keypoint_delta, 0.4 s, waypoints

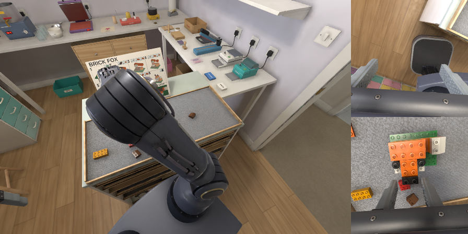R -216 512 395, 0 100 1, 97 0 23, 42. L -452 427 8, 0 100 0, 76 0 65, 110. Base. Head -40 52. Camera 661, 0 79 61, 100 0 0

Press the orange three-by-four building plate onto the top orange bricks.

R431492523474500492527500505 L500500501499501499499501499 B500500500 E500500
